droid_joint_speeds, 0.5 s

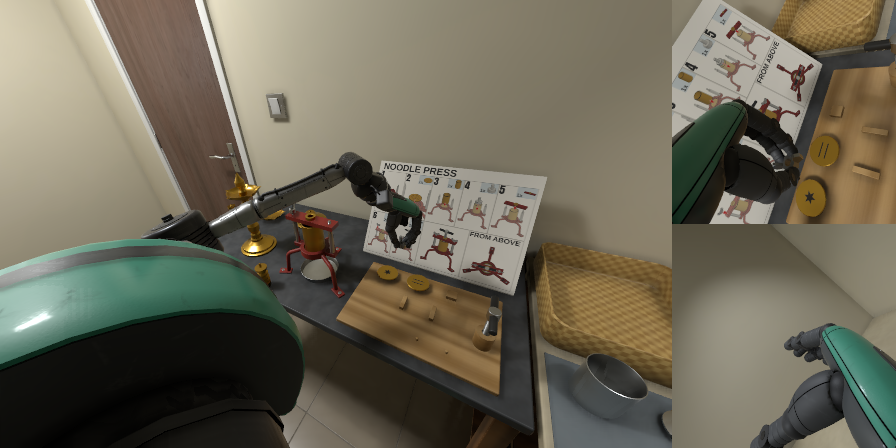R joints 6 13 62 128 87 -63 44, 385 -449 376, 71 70 11, 67 -71 21, 96, tips 15 -12 123, 21 106 124, 4 106 125, -13 107 122, -28 104 102. L joints 22 74 -8 110 80 -66 -3, 490 351 165, 0 -1 -100, -91 41 -1, 8, tips 15 -34 124, 23 -57 125, 5 -57 125, -10 -43 56, -22 -42 51. Torso joints 265. Base. Head 52 29. Camera 103 71 519, 49 69 -54, 78 -62 -8

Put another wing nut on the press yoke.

[0.00, 0.00, 0.00, 0.00, 0.00, 0.00, 0.00, 0.00, 0.000, 0.000, 0.000, 0.000, 0.000, 0.000, 0.000, 0.000, 0.000, 0.000, 0.000, 0.000, 0.000, 0.000, 0.000, -0.89, -0.16, 1.17, 0.23, -0.34, -0.36, 0.51, 1.00, 0.000, 0.000, 0.000, 0.000, 0.000, 0.000, 0.000, 0.000, 0.000, 0.000, 0.000, 0.000, 0.000, 0.000, 0.000, 0.000, 0.000, 0.000, 0.000, 0.00, 0.00]
